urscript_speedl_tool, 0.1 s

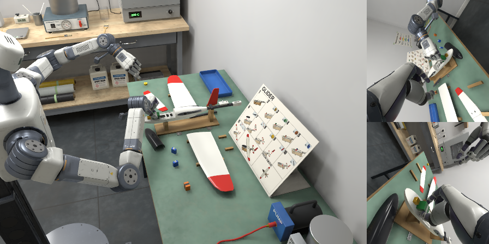R -144 889 1191, 47 85 24, -27 -13 96, 11, tips 16 29 124, 16 65 125, 6 45 62, -10 43 56, -22 42 51. L -236 762 1344, 54 81 21, -45 7 89, 13, tips 15 -28 124, 15 -67 125, 6 -44 74, -10 -40 66, -21 -39 60. Base. Camera 1000, 0 62 78, 100 1 0

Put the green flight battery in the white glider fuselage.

speedl(in_tool([0.010, 0.010, 0.007, 0.19, -0.16, -0.14]), a=5) # right
rq_move(255) # right
set_thumb([0.000, 0.000, 0.000]) # right
set_index([0.000, 0.000, 0.000]) # right
set_middle([0.000, 0.000, 0.000]) # right
set_ring([0.000, 0.000, 0.000]) # right
set_little([0.000, 0.000, 0.000]) # right
speedl(in_tool([0.000, 0.000, 0.000, 0.00, 0.00, 0.00]), a=5) # left
rq_move(221) # left
set_thumb([0.000, 0.000, 0.000]) # left
set_index([0.000, 0.000, 0.000]) # left
set_middle([0.000, 0.000, 0.000]) # left
set_ring([0.000, 0.000, 0.000]) # left
set_little([0.000, 0.000, 0.000]) # left
set_base([0.000, 0.000, 0.00])
